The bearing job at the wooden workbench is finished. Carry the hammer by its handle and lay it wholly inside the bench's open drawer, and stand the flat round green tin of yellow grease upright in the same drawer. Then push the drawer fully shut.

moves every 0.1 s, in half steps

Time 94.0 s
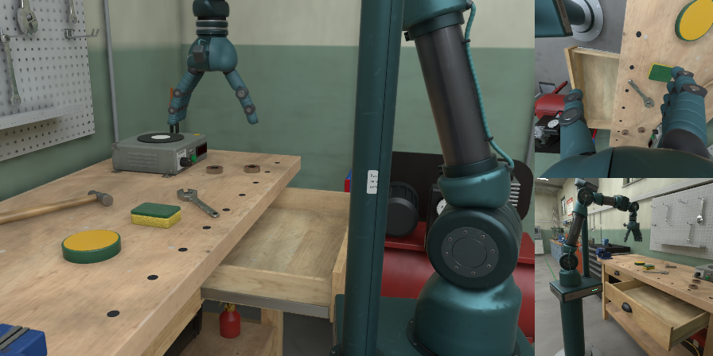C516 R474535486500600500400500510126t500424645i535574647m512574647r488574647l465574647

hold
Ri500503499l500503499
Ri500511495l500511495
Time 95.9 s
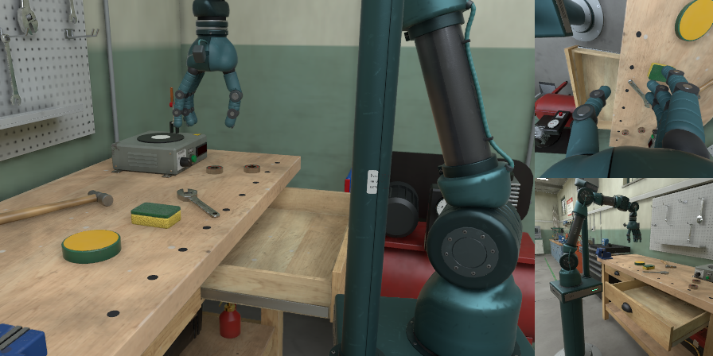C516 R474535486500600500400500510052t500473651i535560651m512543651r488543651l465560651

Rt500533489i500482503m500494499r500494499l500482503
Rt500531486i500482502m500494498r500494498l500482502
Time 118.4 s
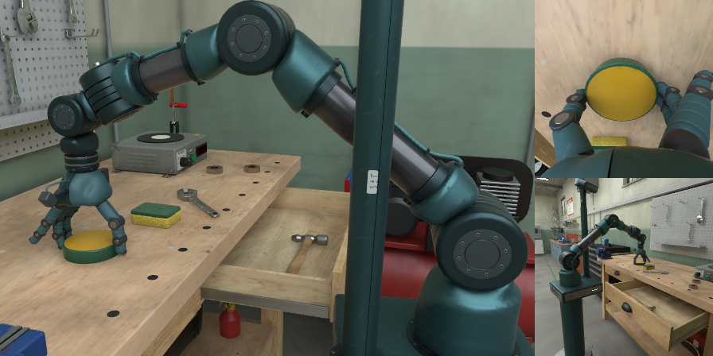C516 R416594466500600500404500527103t500435644i535599632m512556647r488556647l465600632

Rt500524503i500497502m500485501r500482501l500496503
R501494499t500526502i500494504m500483500r500482500l500494505
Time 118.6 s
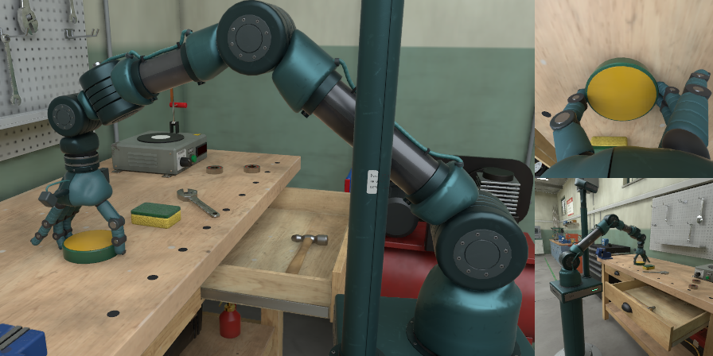C516 R416594466500600500404500527100t500437645i535595636m512555647r488555647l465595636

R501480499t500526501i500495504m500481500r500480500l500495504
R507462498i500497502m500480500l500497502
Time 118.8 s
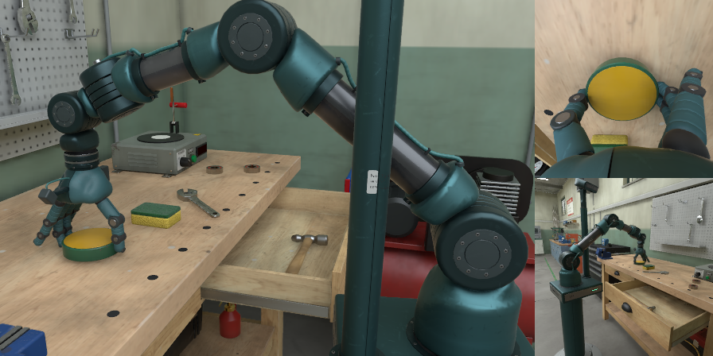C516 R416592466500600500404500527099t500438645i535590639m512555647r488556647l465592638

R515446498t500525501i500499501r500479500l500497502
R522444496
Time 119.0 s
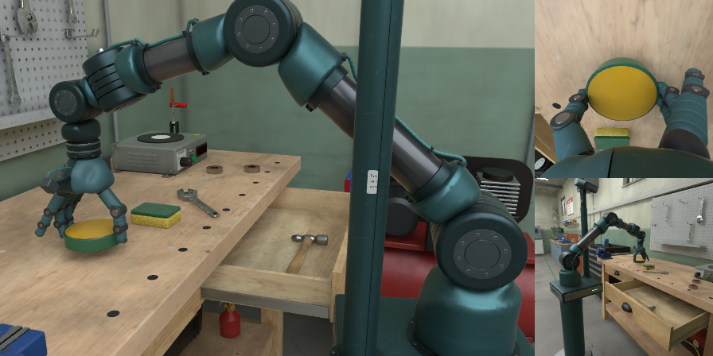C516 R418586465500600500404500527099t500438645i535590639m512555647r488556647l465590639

R521454495i500498501l500497502
R517472496
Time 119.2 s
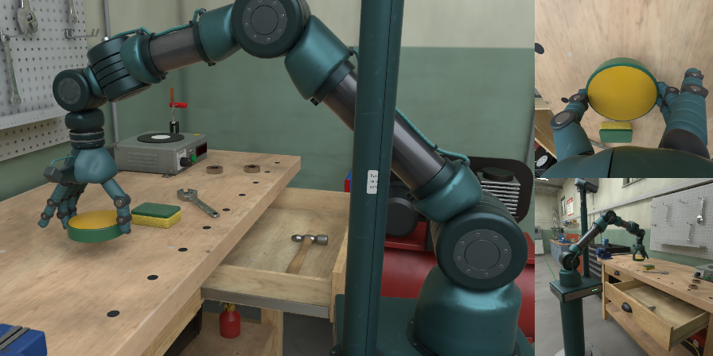C516 R420582465500600500404500527099t500438645i535589640m512555647r488556647l465589640

hold
R503496500i500497502l500498501
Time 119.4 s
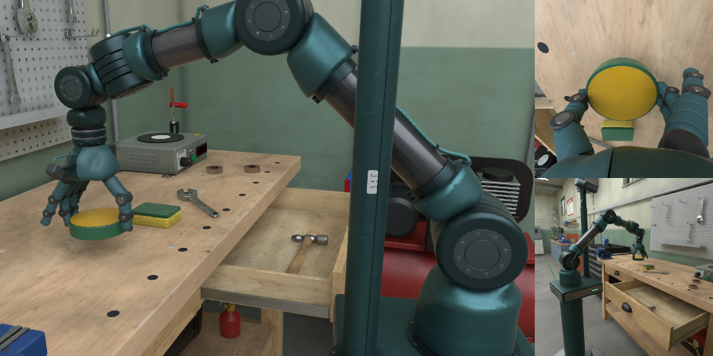C516 R420582465500600500404500527099t500438645i535588640m512555647r488556647l465588641

Ri500496502
hold
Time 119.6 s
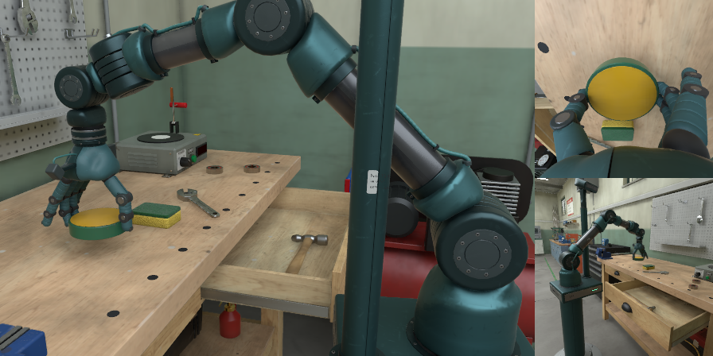C516 R421582465500600500404500527099t500438645i535585642m512555647r488556647l465587641

Ri500498501l500498501
R509498508i500497501l500497502
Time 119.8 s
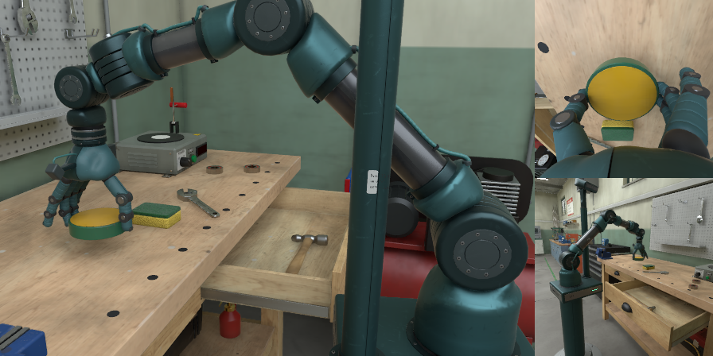C516 R421582465500600500404500527099t500438645i535584643m512555647r488556647l465586642

R519498520
R537496542
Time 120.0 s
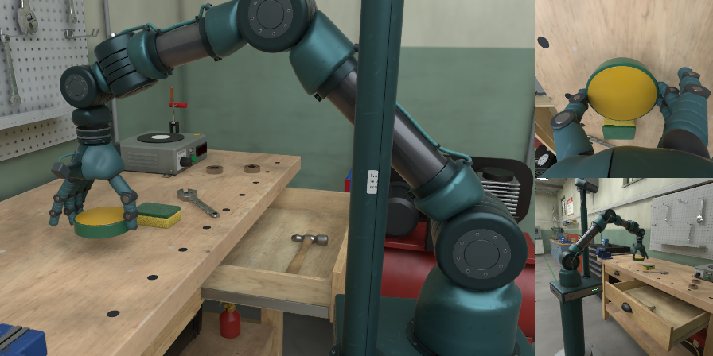C516 R423582467500600500404500527099t500438645i535581644m512555647r488556647l465584643

R554498560i500496502l500499500
R567498572l500501499
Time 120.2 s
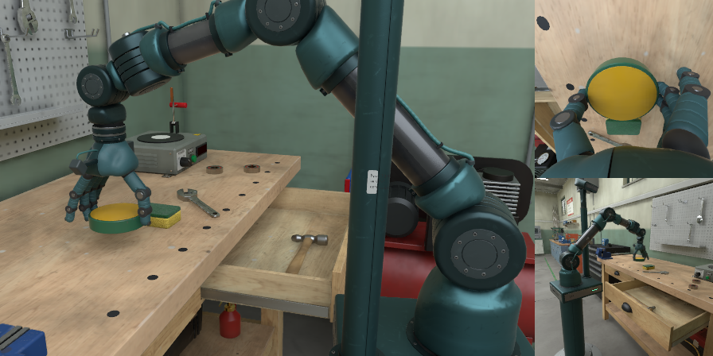C516 R429582474500600500404500527099t500438644i535580644m512555647r488556647l465583643

R575498581
R578498584l500498501
